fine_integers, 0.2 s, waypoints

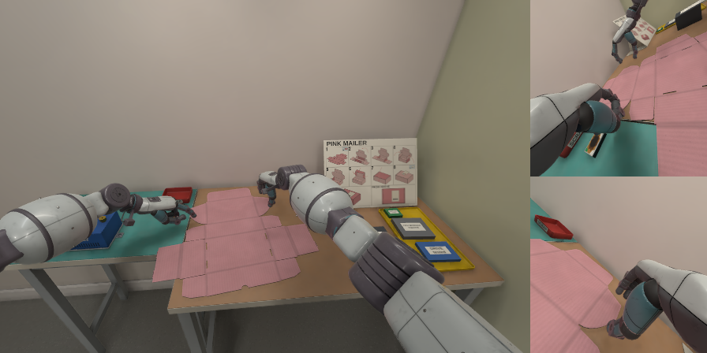R 1007 142 64, 20 12 -97, 81 54 23, 60, tips 21 18 153, 30 98 155, 6 98 155. L 807 471 36, 15 -11 -98, -79 58 -18, 0, tips 45 -96 117, 40 -136 150, 7 -50 80. Base. Head 9 32. Camera 193 15 686, 83 14 -53, 16 -99 0
100700,14218,6400,14219,26519,3080,5965,2114,1795,15316,2968,9782,15476,592,9818,15453,80737,47126,3610,-13819,27145,-2481,0,4456,-9583,11744,4017,-13585,14961,718,-4978,7973,0,0,0,1627,5631

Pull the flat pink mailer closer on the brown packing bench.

100689,14200,5664,14229,26525,3097,6110,2122,1819,15309,2969,9844,15485,589,9918,15439,80714,47112,3383,-13931,27102,-2455,0,4442,-9574,11744,4011,-13567,14967,717,-4980,7961,18,-8,4,1622,5632
